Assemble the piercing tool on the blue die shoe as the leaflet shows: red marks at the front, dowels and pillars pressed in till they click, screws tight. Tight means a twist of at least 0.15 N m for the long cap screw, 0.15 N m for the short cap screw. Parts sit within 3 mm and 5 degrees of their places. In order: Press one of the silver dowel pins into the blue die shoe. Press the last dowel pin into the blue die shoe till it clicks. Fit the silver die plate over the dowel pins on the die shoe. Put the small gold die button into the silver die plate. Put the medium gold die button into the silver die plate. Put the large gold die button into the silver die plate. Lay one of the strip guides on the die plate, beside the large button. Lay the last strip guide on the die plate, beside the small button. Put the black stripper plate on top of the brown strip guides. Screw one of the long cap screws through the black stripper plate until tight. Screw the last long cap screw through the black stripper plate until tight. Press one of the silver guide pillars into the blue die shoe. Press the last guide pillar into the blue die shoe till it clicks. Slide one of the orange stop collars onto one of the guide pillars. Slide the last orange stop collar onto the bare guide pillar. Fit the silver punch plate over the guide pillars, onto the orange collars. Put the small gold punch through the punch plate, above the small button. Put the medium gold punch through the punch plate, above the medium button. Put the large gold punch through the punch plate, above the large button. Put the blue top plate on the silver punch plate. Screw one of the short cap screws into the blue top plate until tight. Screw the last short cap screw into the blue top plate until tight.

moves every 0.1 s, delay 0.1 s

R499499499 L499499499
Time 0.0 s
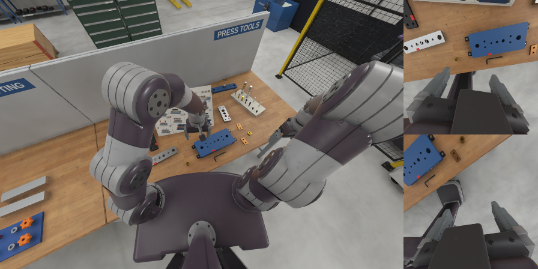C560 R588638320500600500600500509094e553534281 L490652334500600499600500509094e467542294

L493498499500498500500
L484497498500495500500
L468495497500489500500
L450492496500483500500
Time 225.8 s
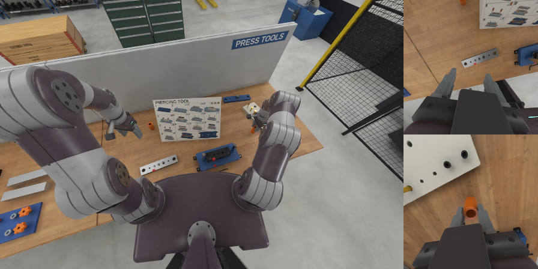C560 R590701377500600500523500403033e572592336 L413640329500600500599500483066e436536281

B501532452
B500526461
B500521470
B500515479
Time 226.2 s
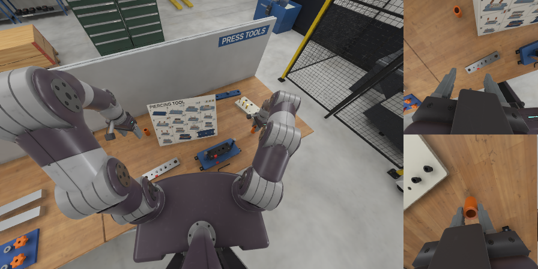C560 R590701377500600500523500403033e571592333 L413640329500600500599500483066e435536282

B500508488
hold
hold
hold
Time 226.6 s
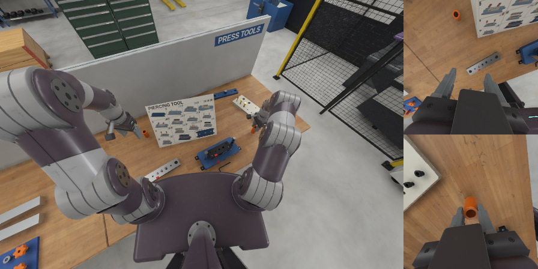C560 R590701377500600500523500403033e571592333 L413640329500600500599500483066e435536282

hold
hold
R496490497
R492480494
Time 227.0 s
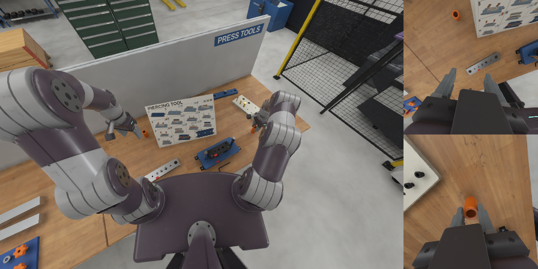C560 R590701377500600500523500403033e571592333 L413640329500600500599500483066e434535282

R486464490
R481451486
R478444484
R476444483
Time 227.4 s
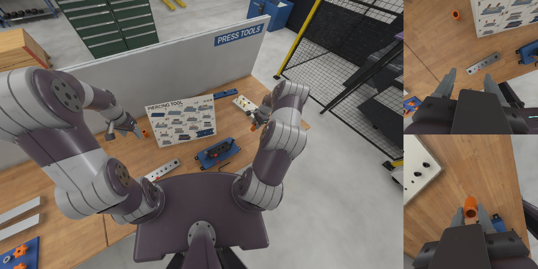C560 R583684373500600501523501403033e567578329 L413640329500600500599500483066e434536282

R471453480
R465465476
R457480470
R451492466
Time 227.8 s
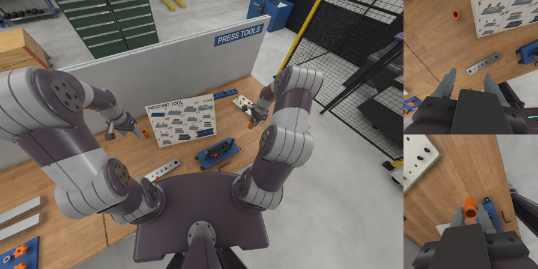C560 R570667365501600501523501403033e558559320 L413640329500600500599500483066e434536282

R450497466
R455498469
R465499475
R476500482
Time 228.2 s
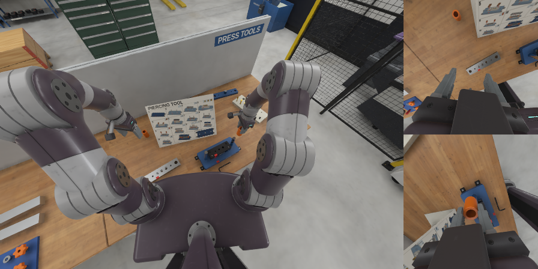C560 R550666351501600500523500403033e545550312 L413640329500600500599500483066e435536282

R487500490
R495499496500500500500
R499499498
hold
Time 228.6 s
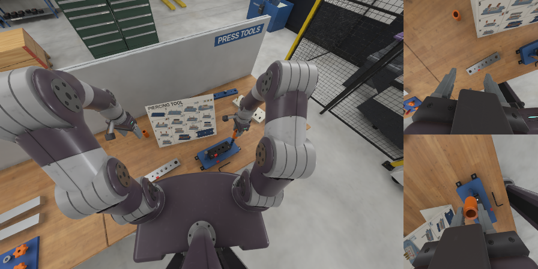C560 R546666348501600500523500403033e543550310 L413640329500600500599500483066e435536282

hold
R500499499
R500500499
R499505500
R499510500500500501500
R499512499
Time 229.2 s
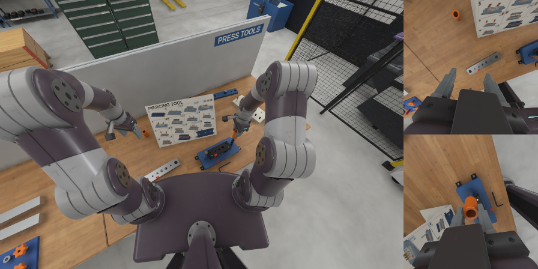C560 R546667348501600500523500403033e543550311 L413640329500600500599500483066e435536282

R500511499
R500516498
R500522499
R500526499
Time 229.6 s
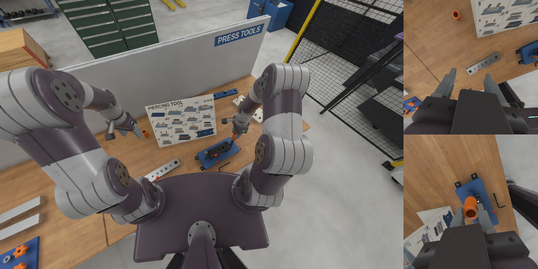C560 R545673348500600500523500403033e544554315 L413640329500600500599500483066e435536282

R500527500
R500528499
R500527499
R500526499
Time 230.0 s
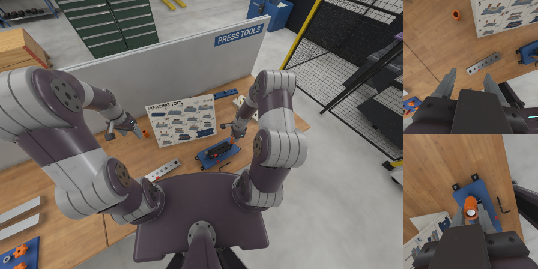C560 R545686348500600500523500403033e544563322 L413640329500600500599500483066e435536282

R500523499
R500516499
R500510499
R500504499
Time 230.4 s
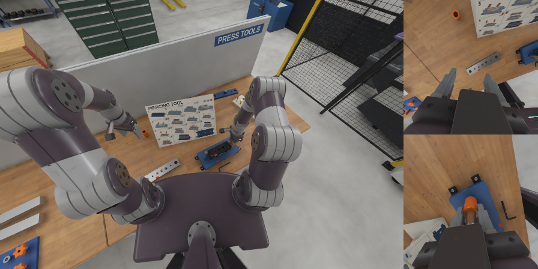C560 R545696348500600500523500403033e544572327 L413640329500600500599500483066e435536282

hold
R500500499
hold
L500501500500501500490
R500499499 L497507505500505500500
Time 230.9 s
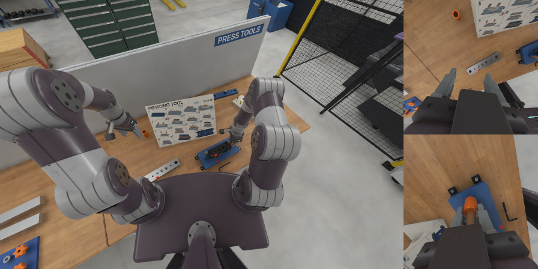C560 R545697348500600500523500403033e544573327 L413640329500600500599500483066e435536282

R500499499500500500510 L493517513500511500500
L488531525500520500500
R500498500 L483543534500527500500
R500491499 L480550539501532500500
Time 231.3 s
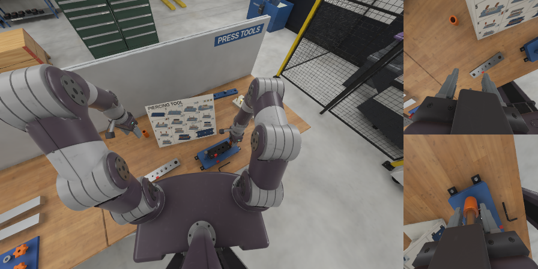C560 R545697348500600500523500403043e544572328 L409650337500600499593500462056e428544297

R500482499 L480552540501533501500
R500473498 L480552540501533501500
R500468498 L481551540502533501500
R501466498 L481549538502532501500
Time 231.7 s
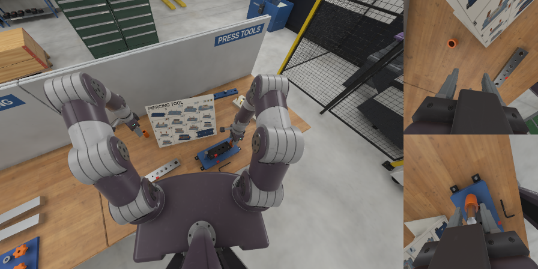C560 R545690348500600500523500403043e544567323 L402670352501600498569498428056e421559311

R504463497500501500500 L482546536502530501500
R511457494499504500500 L486537529502524501500
R518450491499506500500 L491526520502517501500
R522446488499507500500 L495513511502510501500
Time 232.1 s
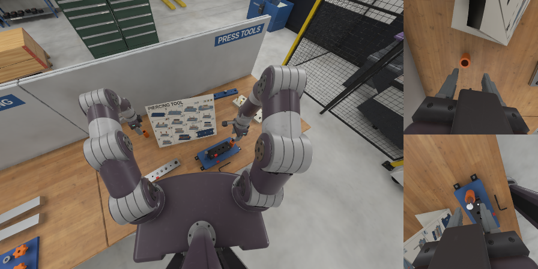C560 R547674347500600501521501402043e545554314 L395689367501600499533499406056e415582323

R523445488499508500500 L498504505
R521449489499507500500 L500500501501501501500
R519454490499506500500
R514465493499505499500 L501499500500500500500
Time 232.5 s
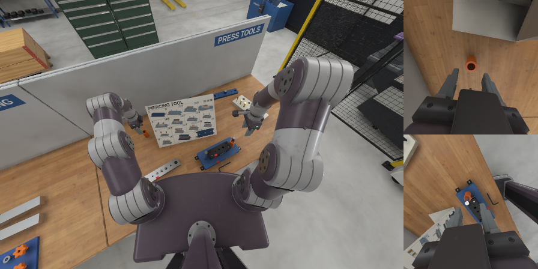C560 R556651343499600501511501401043e547541298 L393693371500600500524500403056e414587326

R510476495499504499500 L500499500
R506487497
R503494499
R501498499
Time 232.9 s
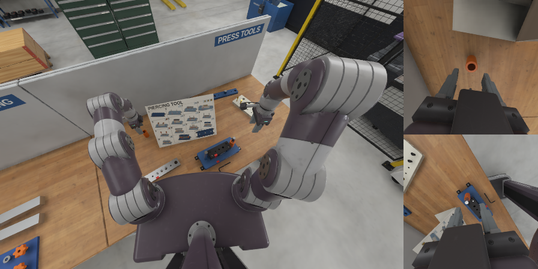C560 R560640341500600501505501400043e547537290 L393693371500600500524500403056e414587326

hold
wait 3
R501500499 L502499499
hold
hold
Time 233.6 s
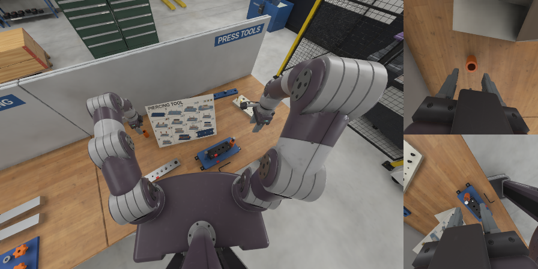C560 R561640341500600500505500400043e547536290 L393693371500600500524500403056e415587325

hold
L502507499
L504516499
R501499499 L505520499
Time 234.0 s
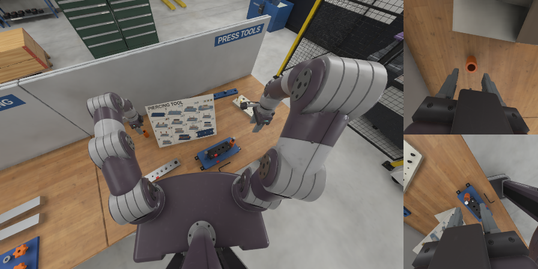C560 R561640341500600500505500400043e547537290 L394694371500600500524500403056e415588326

L504520500
L502516500
L501513499
hold
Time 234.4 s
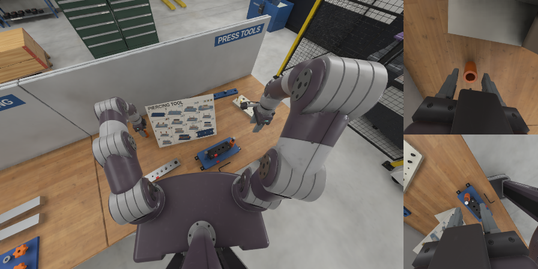C560 R561640341500600500505500400043e547536290 L395703371500600499524499403056e415595327

L500501499
hold
L500499499501500500460
L500499499500500500460
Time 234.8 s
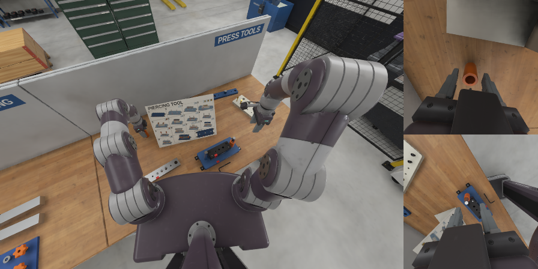C560 R561640341500600500505500400043e547536290 L395705371500600500524500403051e415596328

L501499499500500500465
L501499499
hold
hold
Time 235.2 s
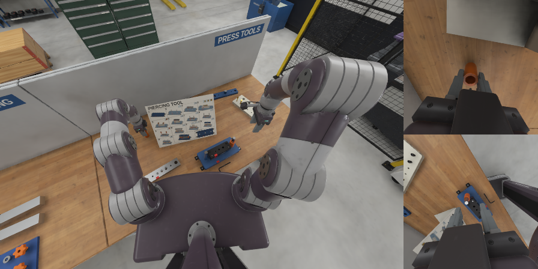C560 R561640341500600500505500400043e547536290 L395705371500600500524500403033e415596328

L500491498
L501482495
L502468487
L504456476
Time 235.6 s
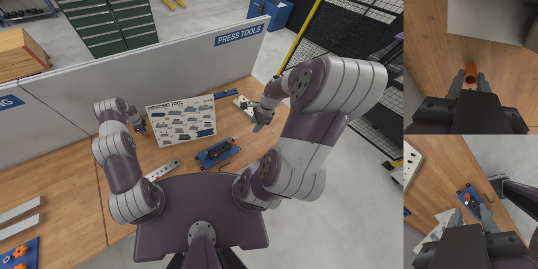C560 R561640341500600500505500400043e547536290 L395701370500600500524500403033e415593327

L506447469
L509443464
L518447462
L529455462
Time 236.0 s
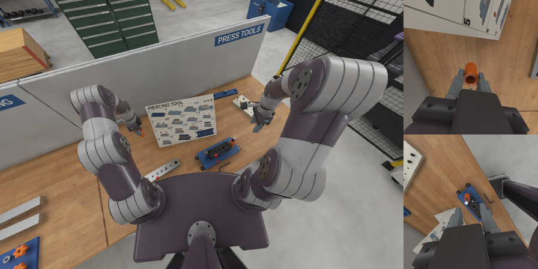C560 R561640341500600500505500400043e547536290 L397681359500600501524502403033e417570317

L543469464
L554482466
L561492469
L564497470
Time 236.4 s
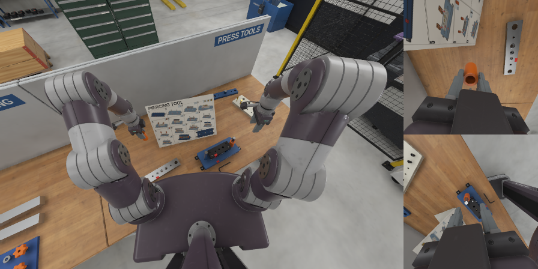C560 R561640341500600500505500400043e547537290 L414667344499600501524501403033e428553306

L564499471
L564499471
L564499471
L564499470
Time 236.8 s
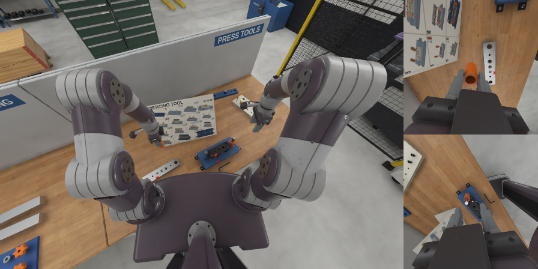C560 R561640341500600500505500400043e547537290 L440666332499600501524501403033e443547300

L564499471
L564500472
L566500478
L566499485
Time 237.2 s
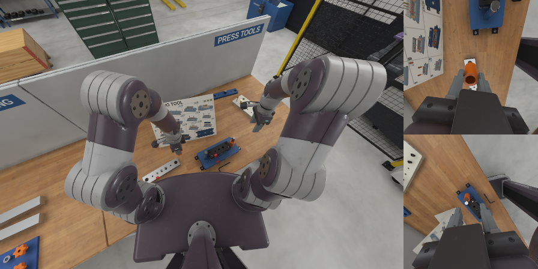C560 R561640341500600500505500400043e547537291 L467666321498600501524501403033e459545294

L563499499
L556499510
L543499515
L530500514500500498500
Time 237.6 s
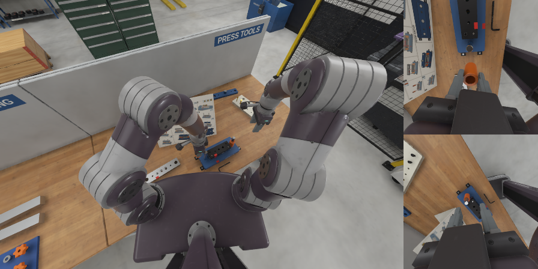C560 R561640341500600500505500400043e546537291 L493666320498600500524501403033e473548293

L517499509
L506499503
hold
hold
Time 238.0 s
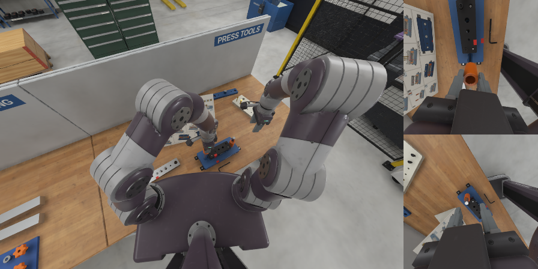C560 R560640341500600500505500400043e546537290 L501666324500600500524500403033e477551294

hold
hold
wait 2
L498499499
hold
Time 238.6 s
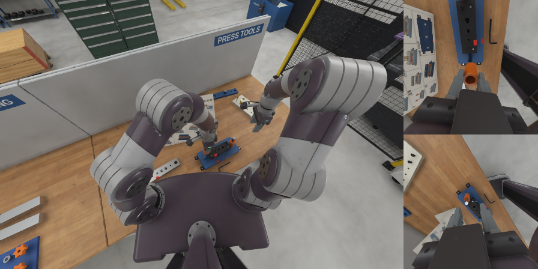C560 R561640341500600500505500400043e547537291 L501667324500600500524500403033e477551294

hold
hold
L498505499500500499500
L497510500
L497512500
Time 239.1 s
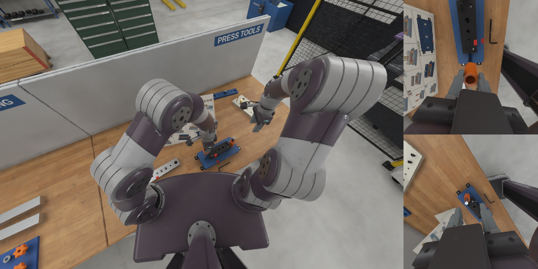C560 R561640341500600500505500400043e547537291 L501667324500600500524500403033e477551295

L498512499
L499516499
L499522498
L499527499
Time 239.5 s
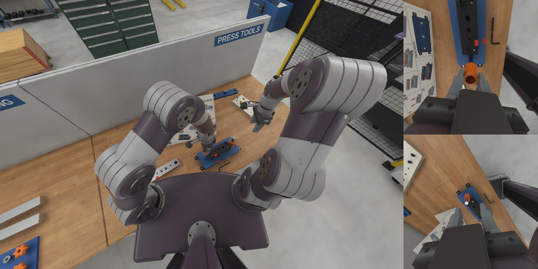C560 R561640341500600500505500400043e547537290 L501674324501600500524500403033e479555298

L499528499
L499528499
L499528498
L499526498
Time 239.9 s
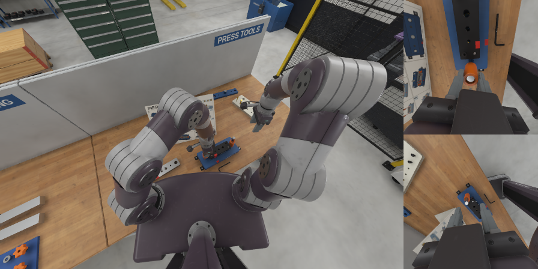C560 R561640341500600500505500400043e546537290 L501686324500600500524500403033e483564303

L499523498
L499516498
L499510498
L499504498
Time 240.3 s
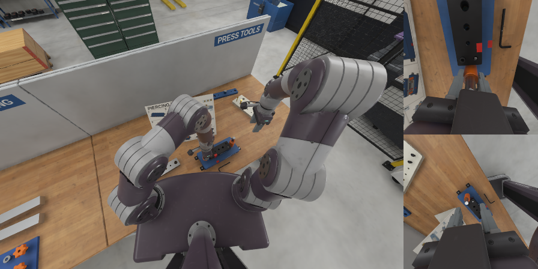C560 R561640341500600500505500400043e546537290 L501696324501600500524500403033e486573307

L499501498
hold
hold
L499500498
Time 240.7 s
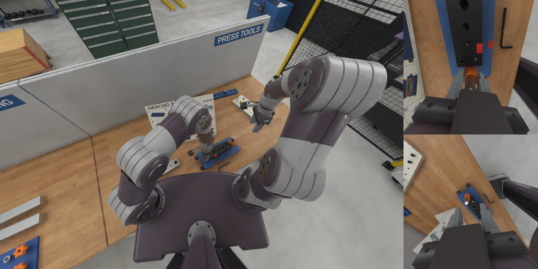C560 R561640341500600500505500400043e546537291 L501697324501600500524500403033e487573307

L499499498500500500510
hold
L499499499
hold
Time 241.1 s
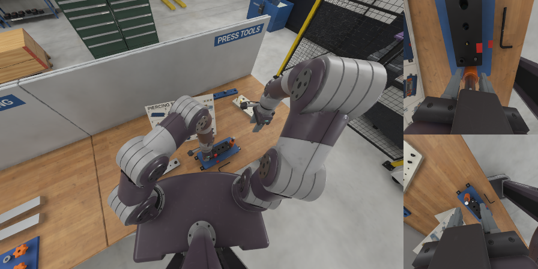C560 R561640341500600500505500400043e546537290 L501697324500600500524500403043e487573307

L499498499
L499491499
L499483499
L499474499
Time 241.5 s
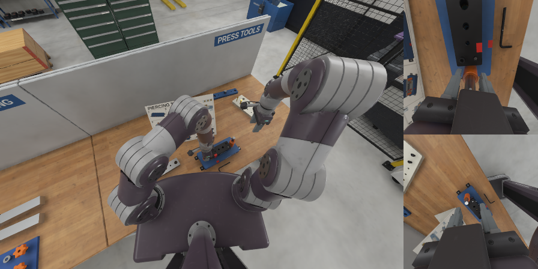C560 R561640341500600500505500400043e547537290 L501696324501600500524500403043e486572306

L499467499
L499465498
L499466498
L499470499
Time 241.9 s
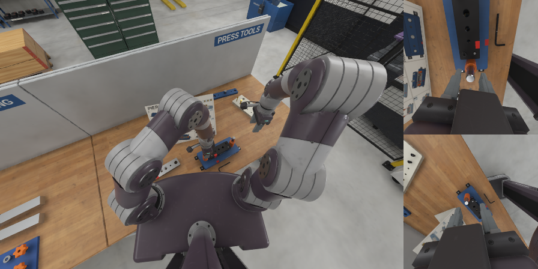C560 R561640341500600500505500400043e547537291 L501683324501600501524500403043e482562302

L499477499
L499486499
L500494499
hold
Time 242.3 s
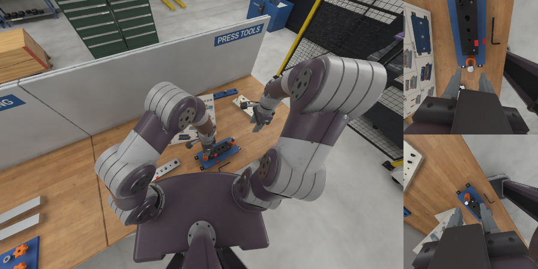C560 R561640341500600500505500400043e547537291 L501673324501600501524500403043e479555298

hold
hold
B500498502
B500493508
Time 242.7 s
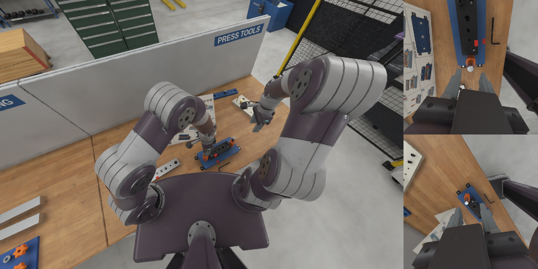C560 R561640341500600500505500400043e547537290 L501673324501600500524500403043e479555297

L499499499 B500486517
B499478526
B499470535
B500463543
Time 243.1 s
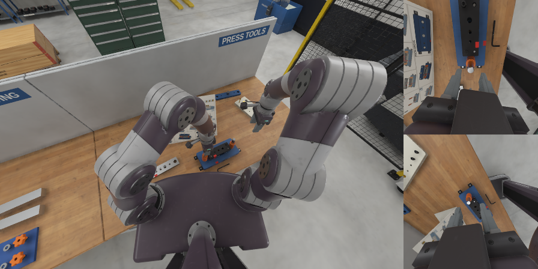C560 R561640341500600500505500400043e548537291 L501673324501600500524500403043e480555298

B500456552
B500450558
B501444565
B501441570
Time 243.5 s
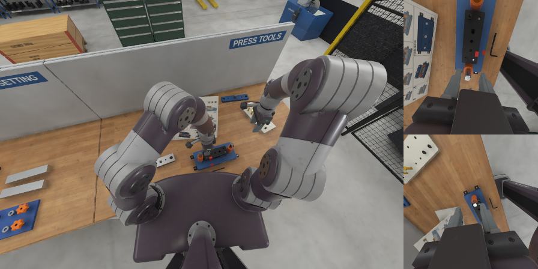C560 R561640341500600500505500400043e545537290 L501673324501600500524500403043e478555298

B502437575
B502434578
R500500500 B502433579
B502431581
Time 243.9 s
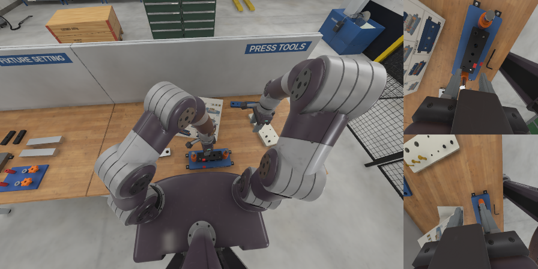C560 R561640341500600500505500400043e544537289 L501673324501600500524500403043e477555298

B502431581
B502432580
B502434578
B501436575
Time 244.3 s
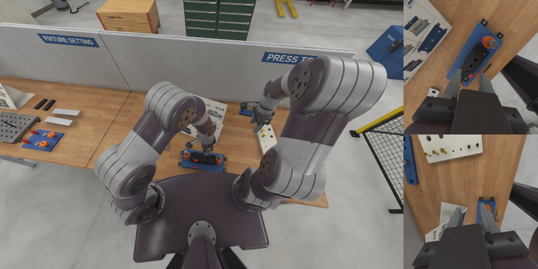C560 R560640341500600500505500400043e544537289 L500673324500600500524500403043e476555298

B501439571
B501444566
B501449560
B500456552
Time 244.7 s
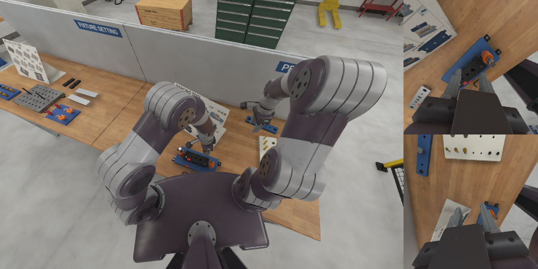C560 R560640341500600500505500400043e544537290 L500673324500600500524500403043e476555298

B500462545
B500469537
B500476528
B499484519
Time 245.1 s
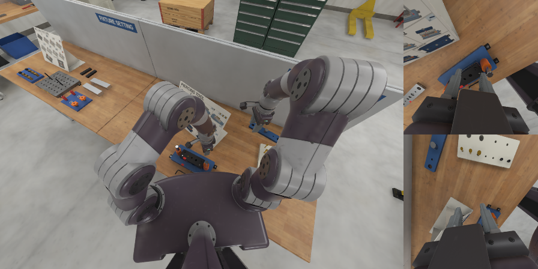C560 R560640341500600500505500400043e545536290 L500673324500600500524500403043e477555298

B499491510
hold
hold
hold
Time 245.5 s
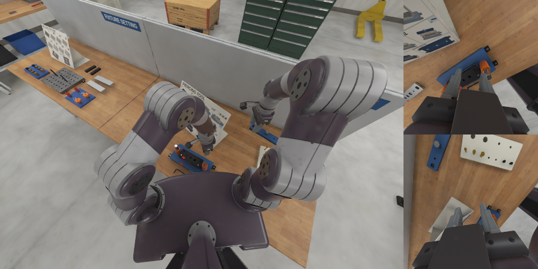C560 R560640341500600500505500400043e546536290 L500673324501600500524500403043e478555298

hold
hold
L491502501500502500535
L478505505500504500500
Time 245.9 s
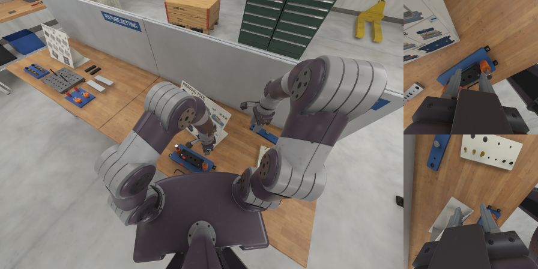C560 R561640341500600500505500400043e546537290 L500673324501600500524500403043e479555297

L461509510500506500500
L448512514501508500500
L440515516501510500500
L438516517500511501500
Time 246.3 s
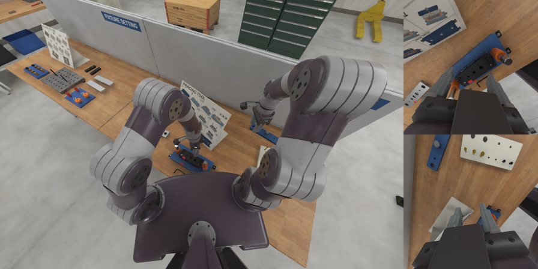C560 R560640341500600500505500400043e547537290 L483678329501600500513500401078e471556303

L436516516500511501500
L437516517501511501500
L438516521501511502500
L440516525501511502500
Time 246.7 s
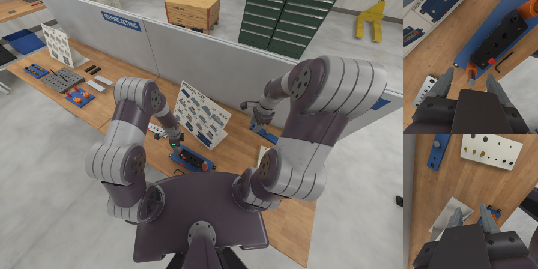C560 R561640341500600500505500400043e547537290 L457685337502600499497499400078e455561312

L444516532501511502500
L448516539501511502500
L453516544501511501500
L456516548501511501500
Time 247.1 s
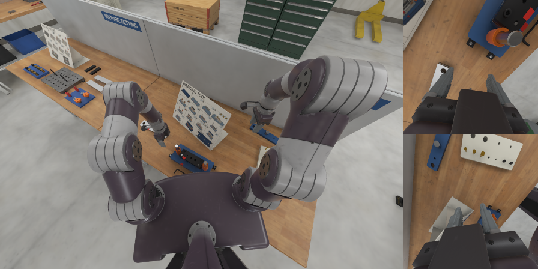C560 R561640341500600500505500400043e547537290 L435692352501600499481499402078e440570321

L457516549501511502500
L458515548502511502500
L460514546502510501500
L464513543501509501500
